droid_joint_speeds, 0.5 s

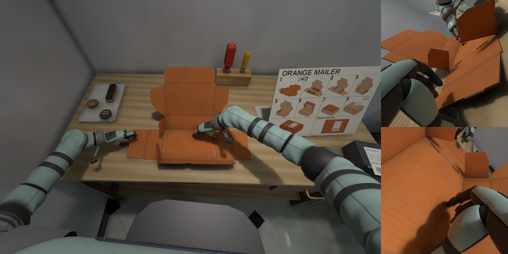R joints 49 24 -60 67 94 -55 -35, 477 -15 10, 4 1 -100, 11 99 2, 63, tips 13 -13 102, 13 88 104, 5 36 63. L joints 7 43 -11 76 131 -64 -74, 423 306 19, 23 -39 -89, -46 76 -46, 25, tips 13 -13 90, 13 -66 91, 5 -37 62. Torso joints 288. Base. Head 5 52. Camera 103 8 654, 55 5 -83, 9 -100 -1

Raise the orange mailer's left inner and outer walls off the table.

[0.00, 0.00, 0.00, 0.00, 0.00, 0.00, -0.01, 0.40, -0.002, -0.002, -0.003, 0.000, 0.000, 0.000, 0.000, 0.000, 0.000, 0.00, -0.05, -0.04, 0.07, -0.10, 0.10, 0.03, 0.69, 0.000, 0.000, 0.000, 0.000, 0.000, 0.000, 0.000, 0.000, 0.000, 0.000, 0.000, 0.000, 0.000, 0.00, 0.00]
